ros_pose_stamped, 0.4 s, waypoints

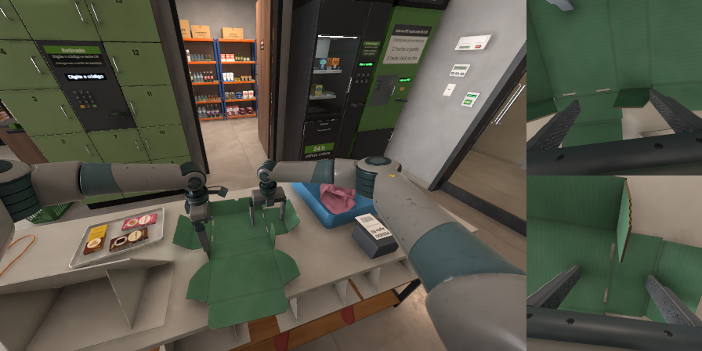R 677 -128 15, 0 0 -100, 3 -100 0, 120. L 601 118 77, 2 0 -100, -100 -4 -2, 128. Base. Camera 138 -15 625, 82 -14 -56, -17 -99 0
right_pose: {position: {x: 0.6771, y: -0.1281, z: 0.0148}, orientation: {x: -1.000, y: -0.016, z: -0.002, w: 0.001}}
right_gripper: {position: 0.1201}
left_pose: {position: {x: 0.6006, y: 0.1183, z: 0.0771}, orientation: {x: -0.722, y: 0.692, z: -0.007, w: 0.007}}
left_gripper: {position: 0.1280}
base: {forward: 0.0000, left: 0.0000, turn_left: 0.000}

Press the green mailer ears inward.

right_pose: {position: {x: 0.6757, y: -0.1289, z: -0.0031}, orientation: {x: -1.000, y: -0.021, z: 0.001, w: 0.000}}
right_gripper: {position: 0.1203}
left_pose: {position: {x: 0.6550, y: 0.1210, z: 0.0997}, orientation: {x: -0.718, y: 0.689, z: -0.066, w: 0.068}}
base: {forward: 0.0001, left: 0.0000, turn_left: 0.000}
